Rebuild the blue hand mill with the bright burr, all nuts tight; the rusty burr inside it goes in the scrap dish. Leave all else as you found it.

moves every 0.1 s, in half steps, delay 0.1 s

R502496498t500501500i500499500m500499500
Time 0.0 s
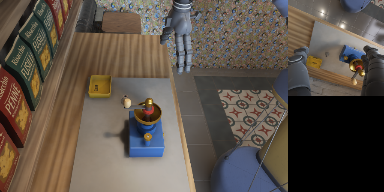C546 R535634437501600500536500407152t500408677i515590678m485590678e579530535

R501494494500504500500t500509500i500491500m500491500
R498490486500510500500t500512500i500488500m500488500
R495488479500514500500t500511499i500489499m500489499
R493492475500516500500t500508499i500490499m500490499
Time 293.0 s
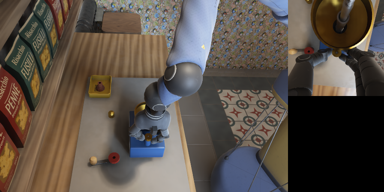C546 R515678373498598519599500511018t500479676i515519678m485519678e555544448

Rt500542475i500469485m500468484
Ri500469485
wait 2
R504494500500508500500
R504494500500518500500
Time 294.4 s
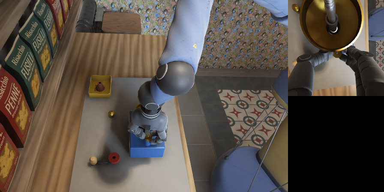C546 R514678374504598519599500483013t500482675i515516677m485520678e552548450

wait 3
Rt500531484i500479490m500473488
Rt500511496i500492497m500490497
Rt500499500i500501500m500501500
R502492496t500498500i500502500m500502500
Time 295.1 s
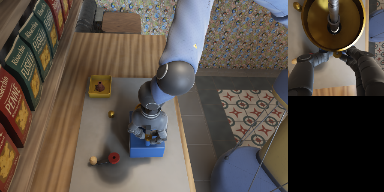C546 R514678374503598519599499489015t500481676i515517677m485521678e553548450

R503472492t500497500i500503500m500503500
R501446488t500497500i500503500m500503500
R500422484t500487500i500513500m500511500
R500416484t500488500e527460481
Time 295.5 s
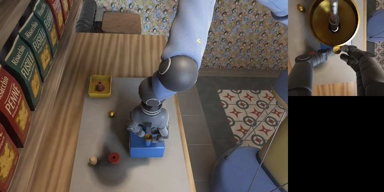C546 R514669372503598519599499488028t500474676i515523678m485526678e555543449

R500424486m500507500
R497446488500504500500
R483484490498512502500t500499501
R463518491496524501500
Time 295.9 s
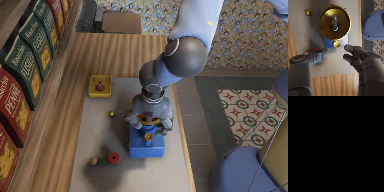C546 R512658369503598518599500484045t500466676i515533678m485533678e559538447

R445550491492542503500
R433568488489556505500
R431578487487566506500
R433582488487570510500e455590521
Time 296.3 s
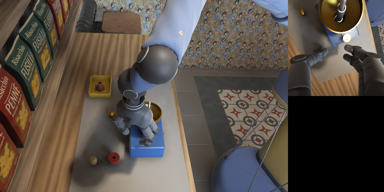C546 R499672367506599510587499450045t500465677i515533678m485533678e550553448

R435582488488568513500
R443580487490562513500
R457564491493546511500
R474546495495530507500
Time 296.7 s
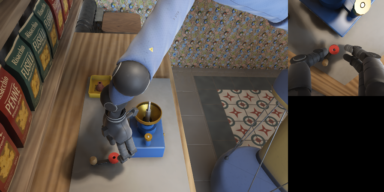C546 R486688364502600502558501418045t500466677i515533678m485533678e544569451

R490520497
R500506498498504504500
hold
hold
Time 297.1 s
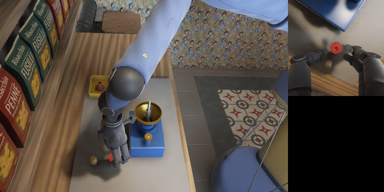C546 R485691364499600500552501415045t500466677i515533678m485533678e543572452

R502512498
R502526500
R504532500500498498500
R504528500t500505500i500496500m500495500
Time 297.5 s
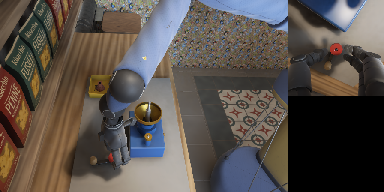C546 R485695364499600500553500415045t500466677i515533678m485533678e542574452

R502520498t500506500i500490500m500494500
R502510500t500506500i500494500
R502502500t500506500i500495500m500494500
Rt500503499i500498499m500498499
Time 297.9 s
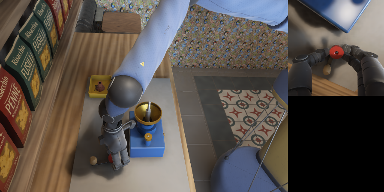C546 R485699364500600500553500415034t500471677i515527678m485528678e541577452

Rt500507497i500494498m500494498
Rt500512495i500490497m500491497
Rt500514495i500489497m500490497
Rm500489497
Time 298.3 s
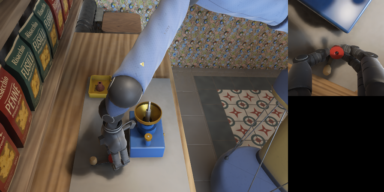C546 R485699364500600500553500415031t500473676i515526678m485527678e541577452

hold
hold
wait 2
R504496500
hold
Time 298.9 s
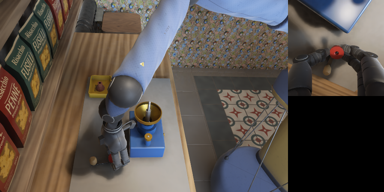C546 R485699364500600500553500415031t500473676i515526678m485527678e541577452

hold
hold
R504472500e504486497
R506444503e509468505
R513412508500500502500e512452516
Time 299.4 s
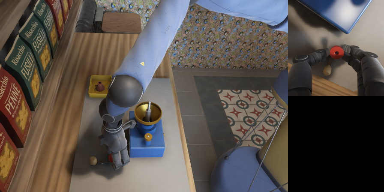C546 R485698365500600500553500415031t500473676i515526678m485527678e541576452

R524398517500500502500e514444530
R531392526e517438540
R538396533
R544400538500498500500
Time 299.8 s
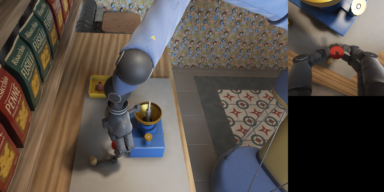C546 R490676369498600499553500415031t500473676i515526678m485527678e546559463

R547404540500498502500
R551408545e528438554
R555410547502500500500e541420547
R558412550502500500500e542424552
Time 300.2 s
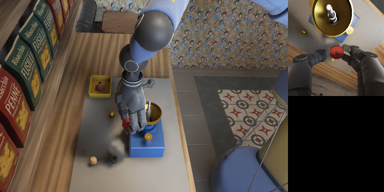C546 R498659377497600499554500416031t500473676i515526678m485527678e549550473

R562422552e537444561
R558446551500500500500
R551470545
R533500528
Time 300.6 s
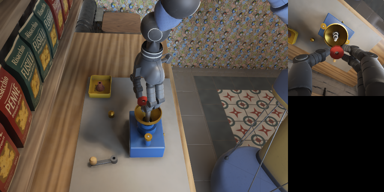C546 R510644388495600499554501416031t500473676i515526678m485527678e558537487

R519522512502498498500
R508522501
hold
hold
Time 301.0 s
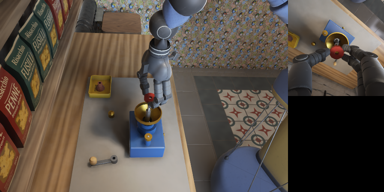C546 R514646392496600499555501416031t500473676i515526678m485527678e558538491

hold
hold
hold
R500502498498500500500
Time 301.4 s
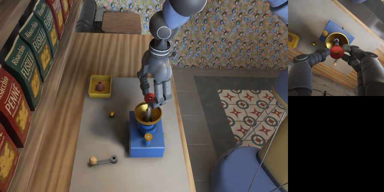C546 R514646392496600499555501416031t500473676i515526678m485527678e558538491

R500506498498500498500
R502508500498500498500
R504508499
R504508499
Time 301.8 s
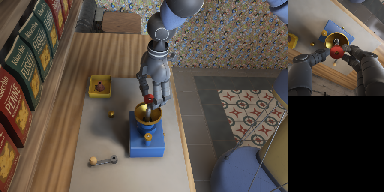C546 R514648392497600498555500416031t500473676i515526678m485527678e557539492

R502506498
R502502498
hold
hold
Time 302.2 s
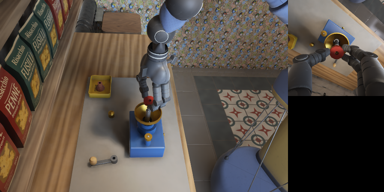C546 R514650392497600498555500416031t500473676i515526678m485527678e556540492

R504512499
R504528499e490516501
R502540500e488522501
R502540500e486524500
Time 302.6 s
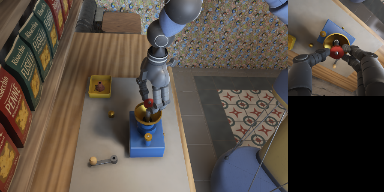C546 R514655392497600498555500416031t500473676i515526678m485527678e555542492

R502534498e488522501
R504520499
R504508499
hold
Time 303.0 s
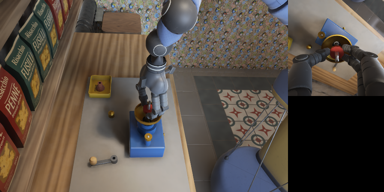C546 R514660392497600498555500416031t500473676i515526678m485527678e553545492

hold
Rt500509498i500492498m500492498
Rt500503499i500497499m500497499
Rt500499500i500501500m500501500
R502494498t500498500i500502500m500502500
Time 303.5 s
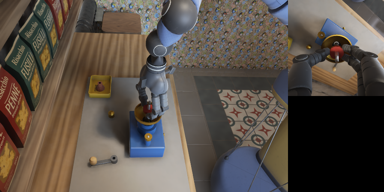C546 R514660392497600498555500416033t500471676i515526678m485527678e553545492

R502474498t500497500i500503500m500503500
R500454496t500502500i500499500m500498500
R488456484t500508498i500494499m500494499
R470478468t500513497i500490498m500490498
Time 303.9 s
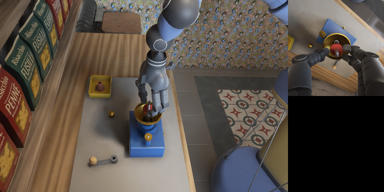C546 R514655391497600498555500416034t500471676i515528678m485528678e554543492

R446512447500502498500t500501500i500499500m500498500e482516429
R431538435t500501500i500499500m500498500e475530408
R428556433502502500500t500495502i500503501m500503501
R431564437502500500500i500502501
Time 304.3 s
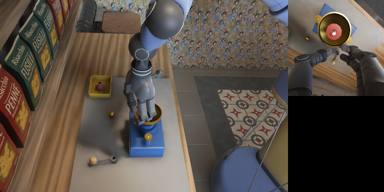C546 R502659380499600498554499416023t500477675i515523677m485523677e552545479

R441576442
R448584449500502502500
R457594458500502502500e477570429
R466596468
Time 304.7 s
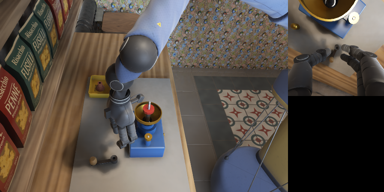C546 R489675369500600500553500415028t500474676i515525678m485525678e547557460

R480580479500500502500
R493556491
R500528498500500502500
hold
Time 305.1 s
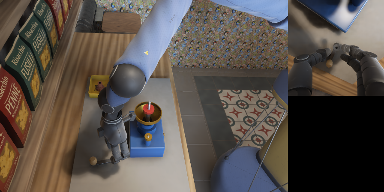C546 R485691365500600500553500415028t500474676i515525678m485525678e544567452

hold
hold
R502518498
R502538498500498500500
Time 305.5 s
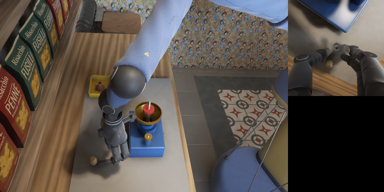C546 R485692365500600500553500415028t500474676i515525678m485525678e543569452

R502548498
R502540498500498500500t500504500i500496500m500497500
R502526498i500495500m500491500
R504514500t500505500i500495500m500496500e499510492
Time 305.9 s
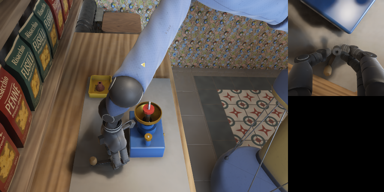C546 R485701365500600500554500416022t500477676i515522678m485522678e542575451

Rt500505500i500495500m500495500e499508492
R502498498t500505500i500495500m500500501
Rt500504499i500497499m500496499
Rt500512494i500491496m500489495
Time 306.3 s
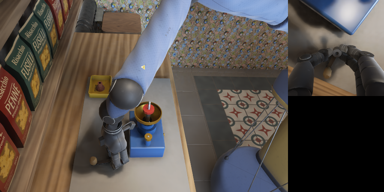C546 R485702365500600500554500416016t500480677i515518678m485520679e542575451

Rt500520490i500485493m500481492
Rt500522489i500484493m500480492
R504492499t500522490i500484494m500480492
R504470500
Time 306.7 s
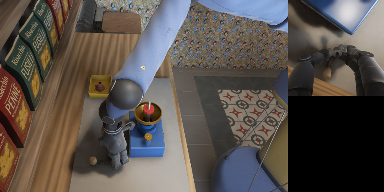C546 R485702365500600500554500416012t500482675i515516677m485518678e542575451

R504442500
R507412505500498502500e513452506
R513394508e519438512
R518384514500498502500e520434521
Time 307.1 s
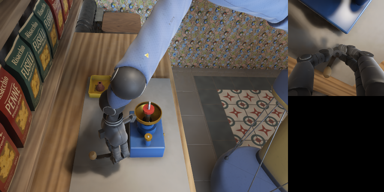C546 R485690366499600500555500416012t500482675i515516677m485518678e543569452

R524388519500498502500e521438529
R533394528500496502500e522440537
R540396533e523440543
R547400540502496502500
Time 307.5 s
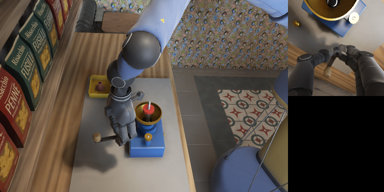C546 R492664372498600499557501418012t500482675i515516677m485518678e550550464

R555408545
R562418552500498500500
R566426556500498500500e529456574
R569442561500498500500i500485494m500479491e529462574
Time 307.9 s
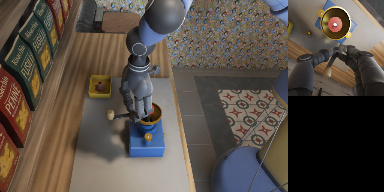C546 R504647382496600499558501419012t500482675i515516677m485518678e556539479

R568458557502498500500
R549482540502498500500
R530500522
R513506508
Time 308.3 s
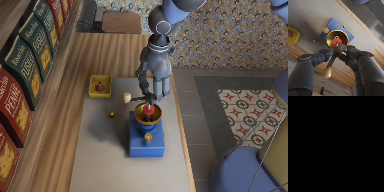C546 R513643391495600499560502420012t500482675i515516677m485518678e559535490

R506502501
hold
hold
R504496500498500500500
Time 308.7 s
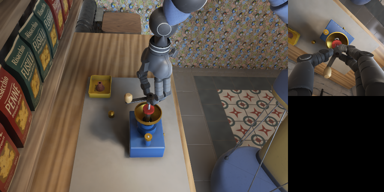C546 R514644392496600499560502420012t500482675i515516677m485518678e559535491

R504498502492496503500
R503500504487494504500
R501502504489496505500
R502506500
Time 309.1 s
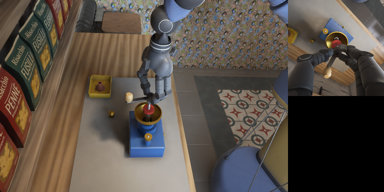C546 R514644392494600493562498421012t500482675i515516677m485518678e559537497

R502508496
R502508496
R502508500
R504508500
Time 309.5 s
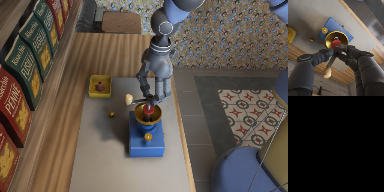C546 R514647392494600492562498421012t500482675i515516677m485518678e558539498

R504504500
Rt500521491i500486495m500478491
hold
hold
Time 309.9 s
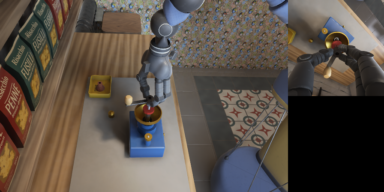C546 R514648392494600492562498421012t500482675i515515677m485518678e558539499

R504508499
R502522498
R502530500e488518499
R502528500e490514499
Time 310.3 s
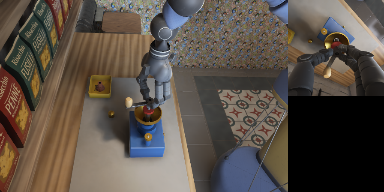C546 R514651392494600492562498421012t500482676i515515677m485518678e557541498

R504522499e492512499
R502516498
hold
R502498500
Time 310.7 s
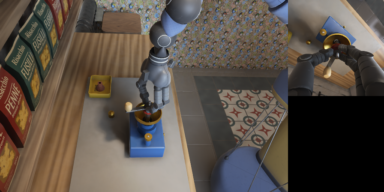C546 R514656392494600492562498421012t500482676i515515677m485518678e556543498

hold
hold
R502498498t500516493i500490496m500483493
Rt500505498i500496499m500494498
Rt500499500i500501500m500501500
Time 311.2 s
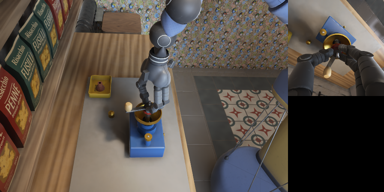C546 R514656392494600492562498421012t500482676i515515677m485518678e556543498

R502492500t500498500i500502500m500502500
R502472500t500497500i500503500m500503500
R502450500500496500500t500496500i500504500m500503500
R493434505500480500500t500495500i500506500m500504499
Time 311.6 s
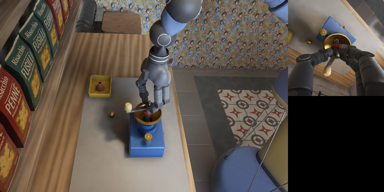C546 R514654392494600492562498421018t500479676i515519677m485522679e556542498

R480436516502462500500t500496501i500506501e520468502
R458466531504446499500t500497501m500502500e514478500
R441502541504436499500e502498498
R434538546504426499500e491514495
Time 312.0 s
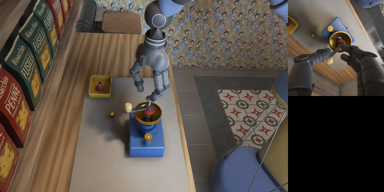C546 R508643397497600492583498444028t500474677i515525678m485525678e560536499

R436552547504420500500t500499500e487514488
R442562543504416502500e486514480
R449564538504414502500
R451570536505410505500
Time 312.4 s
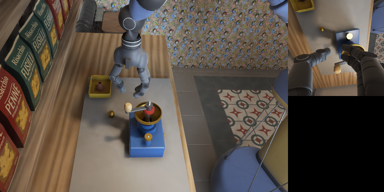C546 R495653406502600493600498490029t500473677i515525678m485525678e558538497

R449578536505408505500
R453586535503408504500e481524461
R458590531501410506500e479526461
R464592528501414506500e472544478
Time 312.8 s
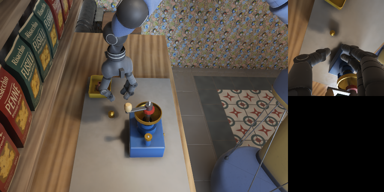C546 R483673414503600498580498560030t500473677i515525678m485525678e554542488

R471592521501422506500e462574501
R482582514501440506500e462582515
R493560507501458504500e470570518
R500530502500476504500e480546512
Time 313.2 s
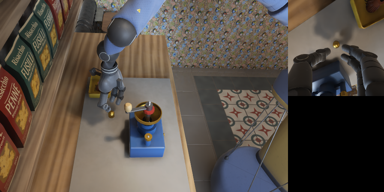C546 R478690418501600500545500590030t500473677i515525678m485525678e549553488

R504510499
hold
hold
R500498498
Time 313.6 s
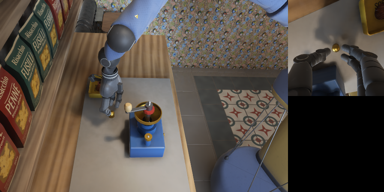C546 R478694419500600500535500594030t500473677i515525678m485525678e547558491

R500512498e488530501
R502526496e481550508
R504532499e481554508
R504528499t500505500i500496500m500496500e485544506
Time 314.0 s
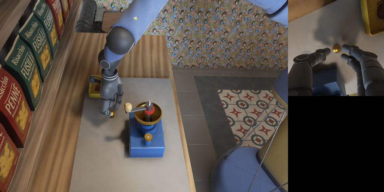C546 R477697418500600500535500594030t500473677i515525678m485525678e545562492

R504518499500500500500i500495500m500495500e488538503
R504510499t500505500i500495500m500495500e490532503
R502504500t500501500i500495500m500495500e492524501
Ri500499500m500495500
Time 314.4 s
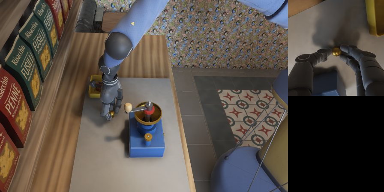C546 R478702418500600500535500594021t500477677i515521678m485521678e543569494

R502498500t500505498i500498499m500498499
Rt500511496i500494498m500495498
Rt500513495i500493497m500494497
Rt500511496
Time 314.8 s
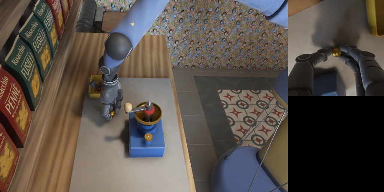C546 R477702418500600500535500594018t500479676i515519678m485519678e543569494

R502492498i500492498m500492497
R502472498500494500500e498508502
R504446499500486500500e501506512
R508420497500472500500e504500519
